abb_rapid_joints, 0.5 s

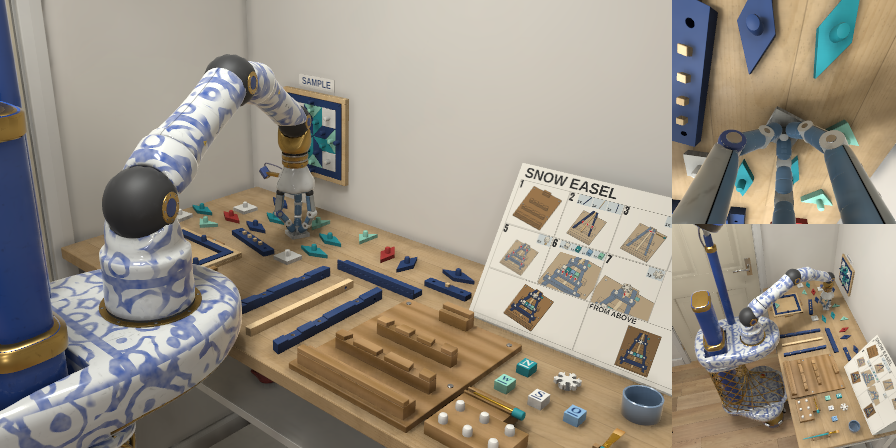R joints -25 62 0 60 0 57 44, 615 252 24, 1 0 -100, 94 -34 1, 8, tips 0 -12 146, 10 6 147, -11 6 147. Torso joints 533. Base. Camera -516 -963 696, 67 64 -37, 69 -72 0
MoveAbsJ [-24.5,62.1,-0.2,60.4,0.1,57.0,44.0], vmax, fine, tool0;
g_MoveTo 7.8;
Set_thumb [0.0,-11.5,146.5];
Set_index [10.1,5.5,146.8];
Set_middle [-11.0,6.3,146.7];
Set_torso [533.1];
Set_base [0.0,0.0,0.0];

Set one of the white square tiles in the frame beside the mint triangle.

MoveAbsJ [-24.9,56.5,-0.3,63.1,0.1,59.9,44.4], vmax, fine, tool0;
g_MoveTo 0.0;
Set_thumb [0.0,-5.1,143.7];
Set_index [0.8,0.3,142.0];
Set_middle [-1.8,0.8,141.9];
